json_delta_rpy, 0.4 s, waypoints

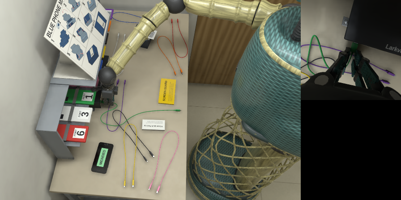R 757 243 41, 8 3 -100, 38 -93 0, 15. Base. Camera 181 882 1396, 24 -47 -85, -89 -45 0

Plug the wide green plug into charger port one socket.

{"arm": {"position": {"x": 6.3, "y": 2.4, "z": 1.5}, "rotation": {"roll": 0.5, "pitch": -1.2, "yaw": 0.1}, "grip": 0.07}}
